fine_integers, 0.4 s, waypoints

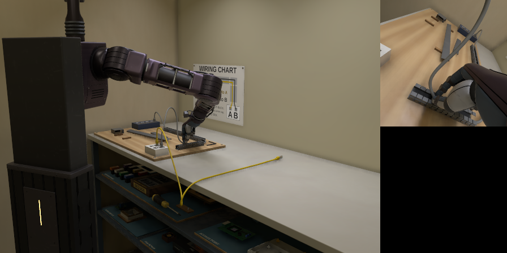R 481 -217 893, -11 9 -99, 63 78 0, 0, tips 18 32 105, 18 45 105, 5 37 63, -8 34 56, -18 33 50. Base. Camera -1001 -890 1287, 90 40 -20, 40 -92 0
48136,-21680,89261,-10063,-28339,-677,0,1817,3232,10463,1770,4516,10544,521,3659,6259,-835,3351,5576,-1814,3285,5044,0,0,0

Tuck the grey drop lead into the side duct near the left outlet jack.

43865,-19177,88997,-9874,-28417,-678,0,1805,3175,10449,1772,4510,10543,533,3673,6247,-838,3359,5535,-1766,3288,4979,0,-5,0
